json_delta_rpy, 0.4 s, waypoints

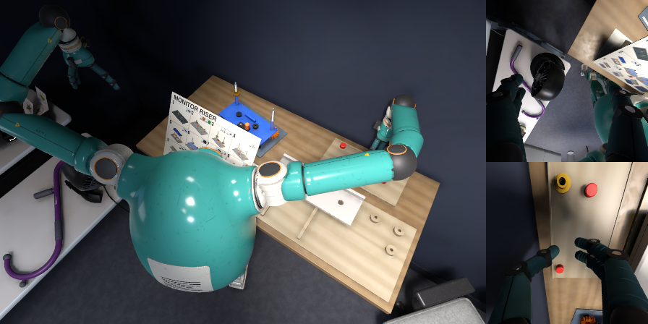R 373 -632 952, -3 1 -100, -92 39 3, 23, tips 0 -21 146, 12 20 147, -12 20 147. L 332 410 1217, -1 -1 -100, 0 -100 1, 126, tips 0 75 145, 12 -74 147, -12 -74 147. Base. Camera -335 -225 1876, 53 10 -84, 14 -99 -3

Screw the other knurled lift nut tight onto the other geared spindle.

{"right": {"position": {"x": -38.5, "y": -99.7, "z": -43.2}, "rotation": {"roll": -0.3, "pitch": 0.0, "yaw": 15.1}, "thumb": {"thumb_x": 0.0, "thumb_y": 0.0, "thumb_z": 0.1}, "index": {"index_x": 0.0, "index_y": -0.3, "index_z": -0.1}, "middle": {"middle_x": 0.0, "middle_y": -0.4, "middle_z": -0.1}}, "left": {"position": {"x": 0.1, "y": 0.0, "z": 0.0}}, "base": {"forward": 0.1, "left": 0.0, "turn_left": 0.0}}
